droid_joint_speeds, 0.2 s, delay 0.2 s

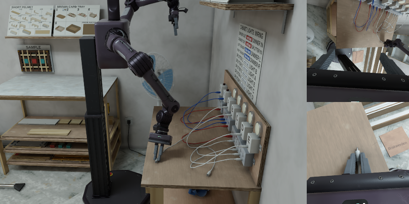R joints 68 65 -124 89 -63 -30 54, 273 -520 876, -20 -51 -84, -93 37 0, 11. L joints 160 55 -138 97 -76 58 129, 460 261 1407, 6 -49 -87, -7 -87 49, 110. Torso joints 911. Base. Camera 203 -1640 1622, 4 93 -37, 100 -5 -1

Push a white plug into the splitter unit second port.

[0.14, 0.13, 0.06, 0.22, -0.22, -0.06, 0.07, 1.00, 0.01, 0.01, 0.00, 0.01, -0.01, 0.00, -0.01, 0.00, 0.000, 0.000, 0.000, 0.00]
